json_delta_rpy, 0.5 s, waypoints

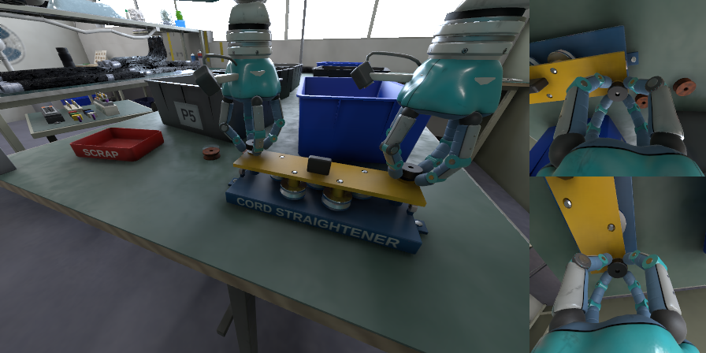R 444 -64 80, 0 0 -100, 56 -83 -1, 26, tips 0 -20 123, 19 0 124, 0 20 123, -20 0 124. L 445 166 79, 1 -1 -100, -59 81 -1, 26, tips 0 20 123, 20 0 123, 0 -19 123, -19 0 123. Base. Head 22 32. Camera 161 33 212, 78 31 -54, 37 -93 0

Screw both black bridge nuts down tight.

{"right": {"position": {"x": 0.1, "y": -0.8, "z": 0.2}, "rotation": {"roll": 0.1, "pitch": -0.3, "yaw": 51.4}, "grip": 0.29, "thumb": {"thumb_x": 0.0, "thumb_y": -5.4, "thumb_z": 0.0}, "index": {"index_x": 6.2, "index_y": 0.0, "index_z": -0.2}, "middle": {"middle_x": 0.0, "middle_y": 4.5, "middle_z": -0.5}, "ring": {"ring_x": -5.1, "ring_y": 0.0, "ring_z": -0.2}}, "left": {"position": {"x": -0.3, "y": -0.4, "z": 0.6}, "rotation": {"roll": 0.0, "pitch": 0.0, "yaw": 51.8}, "grip": 0.26, "thumb": {"thumb_x": 0.0, "thumb_y": 2.7, "thumb_z": 0.0}, "index": {"index_x": 2.7, "index_y": 0.0, "index_z": 0.0}, "middle": {"middle_x": 0.0, "middle_y": -3.7, "middle_z": 0.1}, "ring": {"ring_x": -4.9, "ring_y": 0.0, "ring_z": 0.0}}, "base": {"forward": -0.9, "left": 0.0, "turn_left": 0.0}}
